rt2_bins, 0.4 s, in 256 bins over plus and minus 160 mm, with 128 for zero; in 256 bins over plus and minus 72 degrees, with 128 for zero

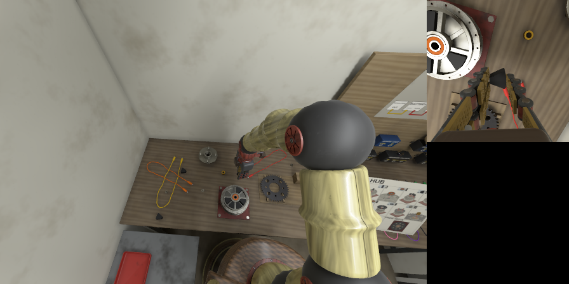R 449 215 136, 1 0 -100, 83 56 0, 27. Base. Camera 44 220 973, 53 20 -82, 35 -94 0

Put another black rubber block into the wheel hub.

0 70 137 134 128 127 135 255 128 128 128
